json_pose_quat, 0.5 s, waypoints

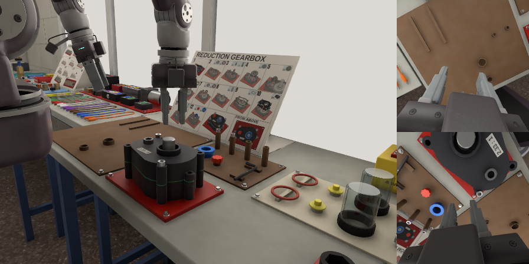R 402 -119 1004, 0 0 -100, -86 51 0, 27. L 374 192 1047, 25 -17 -95, -59 -80 -1, 57. Base. Camera 13 -607 1168, 66 69 -30, 73 -69 3
{"right": {"position": [0.402, -0.119, 1.004], "rotation": [0.002, 0.493, -0.870, 0.001], "gripper": 0.027}, "left": {"position": [0.374, 0.192, 1.047], "rotation": [0.044, 0.939, -0.309, 0.145], "gripper": 0.057}, "base": [0.000, 0.000, 0.000]}

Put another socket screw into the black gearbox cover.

{"right": {"position": [0.459, -0.132, 0.999], "rotation": [0.005, 0.765, -0.644, -0.001]}, "left": {"position": [0.375, 0.192, 1.047]}}
